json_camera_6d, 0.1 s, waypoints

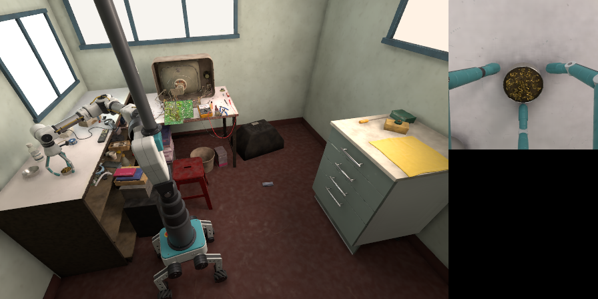R -1001 133 1340, 4 79 62, 30 58 -76, 79, tips 0 -46 200, 39 23 199, -39 23 199. Base. Camera 1743, -3 -79 -62
{"arm": {"position": [-1.001, 0.133, 1.340], "rotation": [0.953, -0.213, 0.214, 0.299, 0.579, -0.758], "gripper": 0.079, "thumb": [0.000, -0.046, 0.200], "index": [0.039, 0.023, 0.199], "middle": [-0.039, 0.023, 0.199]}, "base": [0.000, 0.000, 0.000]}

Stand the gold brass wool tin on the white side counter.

{"arm": {"position": [-1.001, 0.087, 1.303], "rotation": [0.953, -0.212, 0.215, 0.300, 0.580, -0.758], "gripper": 0.079, "thumb": [0.000, -0.046, 0.200], "index": [0.040, 0.023, 0.199], "middle": [-0.039, 0.023, 0.199]}, "base": [0.000, 0.000, 0.001]}
